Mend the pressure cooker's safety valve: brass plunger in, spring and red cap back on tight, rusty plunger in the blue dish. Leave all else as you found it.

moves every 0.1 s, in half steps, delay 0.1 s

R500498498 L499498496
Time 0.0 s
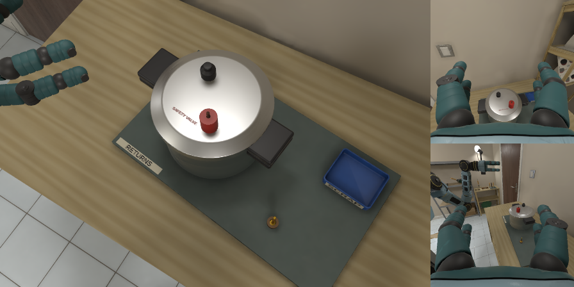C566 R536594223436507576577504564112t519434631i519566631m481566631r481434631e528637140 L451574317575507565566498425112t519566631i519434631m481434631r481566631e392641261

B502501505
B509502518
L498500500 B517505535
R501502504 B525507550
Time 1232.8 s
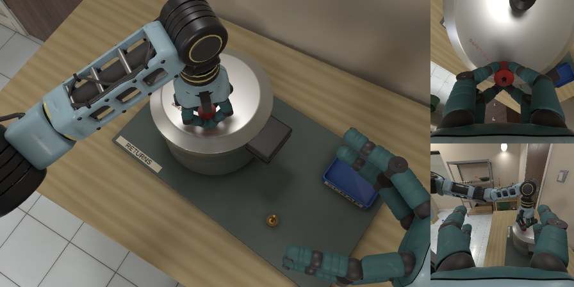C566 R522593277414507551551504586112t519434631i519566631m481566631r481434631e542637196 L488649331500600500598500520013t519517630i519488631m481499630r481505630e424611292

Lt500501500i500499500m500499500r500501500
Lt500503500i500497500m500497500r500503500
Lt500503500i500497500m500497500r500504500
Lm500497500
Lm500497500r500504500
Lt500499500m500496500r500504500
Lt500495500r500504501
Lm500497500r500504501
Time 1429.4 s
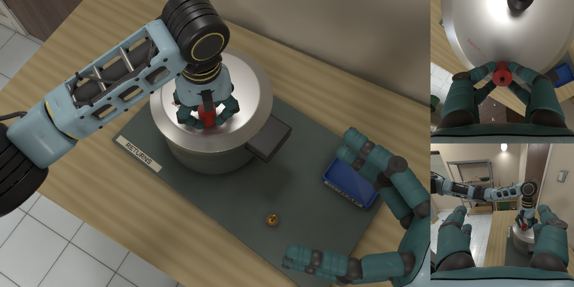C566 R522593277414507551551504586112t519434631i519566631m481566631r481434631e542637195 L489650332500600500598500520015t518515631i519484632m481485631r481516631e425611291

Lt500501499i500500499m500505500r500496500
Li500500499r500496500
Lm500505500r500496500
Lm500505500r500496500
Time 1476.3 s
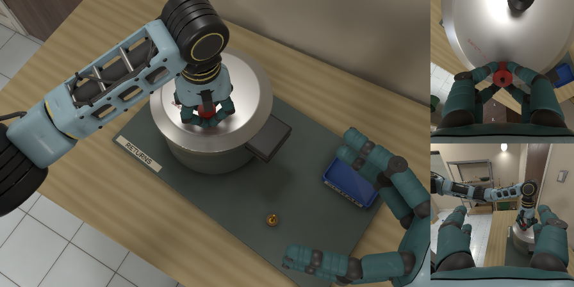C566 R522593277414507551551504586112t519434631i519566631m481566631r481434631e542637195 L488650332500600500598500520015t519516631i519485631m481493630r481508631e425611292

Lt500504500i500496500m500496500r500504500
hold
Lm500497500r500503500
Lt500498500i500501500
Li500501500
Lr500501500
hold
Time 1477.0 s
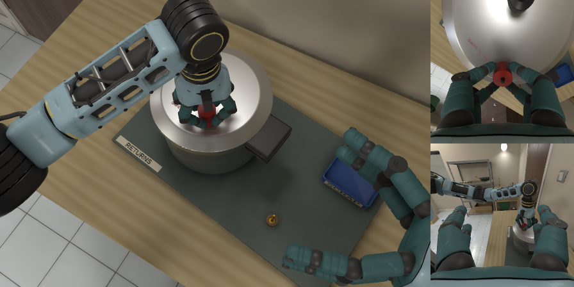C566 R522593277414507551551504586112t519434631i519566631m481566631r481434631e542637195 L488650332500600500598500520016t519516631i519484631m481489630r481512631e425611292

hold
Lt500496501i500504501m500503501r500496501
hold
Lt500501500i500505500m500504500r500496500
Li500501499m500505500r500494499
Lt500495498i500505498m500503498r500496498
Lt500489497i500511496m500508496r500491496
Lt500488496i500514494m500510494r500488494
hold
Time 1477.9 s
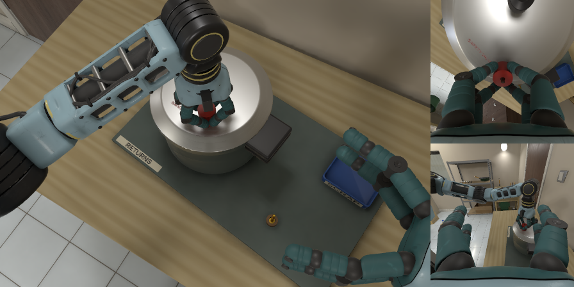C566 R522594277414507551551504586112t519434631i519566631m481566631r481434631e542637195 L488650332500600500598500520011t519513631i519486631m481493630r481507631e425611292

Li500514494m500509496
Li500515494m500507497r500493497
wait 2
Lt499490496i500516493m500507497r500492496
Lt499492497i500512495m500505498r500494497
Lt500497499i500504498m500502499r500498499
Lt500501500i500499500m500499500r500501500
Lt500503500i500497500m500497500r500503500
Lt500505500i500495500m500495500r500505500
Li500496500
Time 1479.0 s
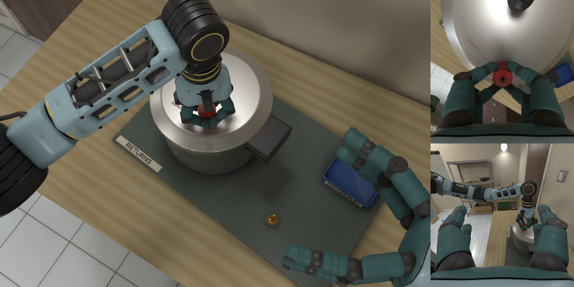C566 R522593277414507551551504586112t519434631i519566631m481566631r481434631e542637195 L488650332500600500598500520017t519516631i519483631m481493629r481507630e425611292

Lm500496500
Lt500499500i500501500r500503500
Li500501500m500499500
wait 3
Lt499496500i500505500m500501502r500499501
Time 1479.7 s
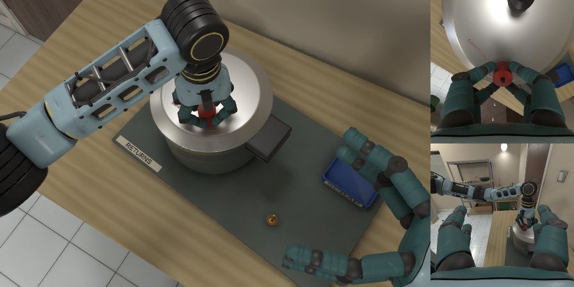C566 R522593277414507551551504586112t519434631i519566631m481566631r481434631e542637195 L488650332500600500598500520019t519517631i519482631m481490629r481511630e425611292

Lr500498501
Lt499495500i500505500m500502501
Lt500501500i500501500m500504501r500497501
Lm500505500r500496501
Lm500505500r500495500
Lt500498499i500503499m500502499r500498499
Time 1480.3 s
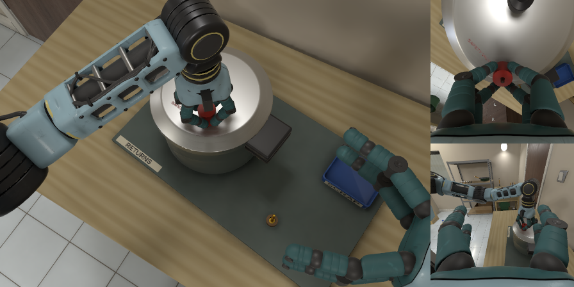C566 R522593277414507551551504586112t519434631i519566631m481566631r481434631e542637195 L488650332500600500598500520015t519516631i519485632m481492632r481509632e425611292

Lt500493498i500510496m500507496r500493496
Lt500489496i500516493m500514492r500486492
Lt500489496i500516493m500515492r500486492
Lt500492497i500513495m500511494r500489494
Lm500507497r500494497
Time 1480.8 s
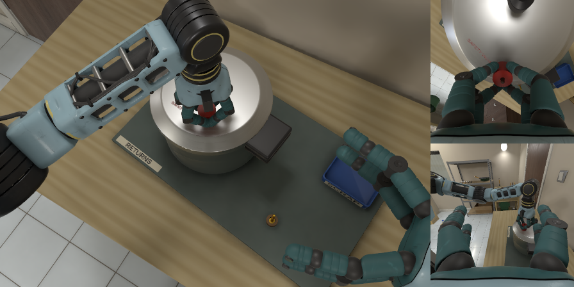C566 R522593277414507551551504586112t519434631i519566631m481566631r481434631e542637195 L488650332500600500598500520012t519515630i519486631m481497629r481504629e425611291

Lm500506497
Lm500508496r500492496
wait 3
Lt499495498i500509496m500506497r500494497
Lt500498499i500503499m500502499r500498499
Lt500501500i500499500m500499500r500501500
Lt500503500i500497500m500497500r500503500
Lt500504500i500496500m500495500r500505500
Lm500496500r500504500
Lt500502500
Lt500498500i500500499m500498500r500502500
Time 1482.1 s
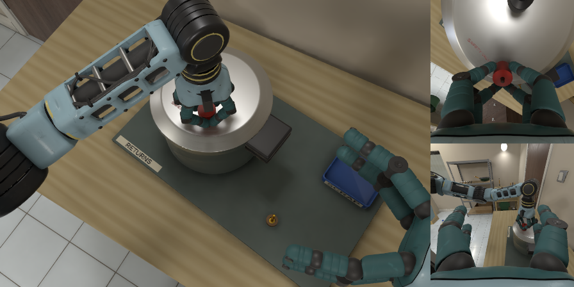C566 R522593277414507551551504586112t519434631i519566631m481566631r481434631e542637195 L488650332500600500598500520019t519518631i519482631m481493629r481509629e425611292

Li500501500
hold
Lm500499500
hold
Lt499496500i500505500m500500502r500500502
hold
Lt499501500i500505500m500501502r500499502
Li500499500m500503501r500497501
Lm500504500r500496500
Li500502499m500501500
Lt500495499i500510497m500507497r500493497
